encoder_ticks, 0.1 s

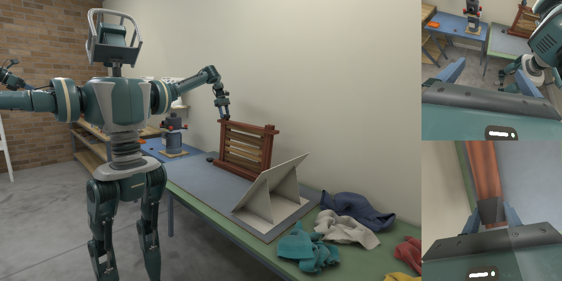R joints 40 126 -73 76 -74 88 -49, 41 -729 379, -38 -1 -93, -1 100 0, 49. L joints 96 83 -74 106 150 -83 -61, 362 258 531, -3 -86 -51, -100 4 -1, 110. Torso joints 481. Base. Camera -1026 390 620, 71 -66 -26, -67 -74 3
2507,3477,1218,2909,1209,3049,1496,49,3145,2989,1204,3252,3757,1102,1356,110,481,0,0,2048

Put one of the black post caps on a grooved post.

2508,3476,1215,2909,1209,3047,1496,39,3145,2990,1204,3252,3757,1102,1357,110,481,0,0,2048
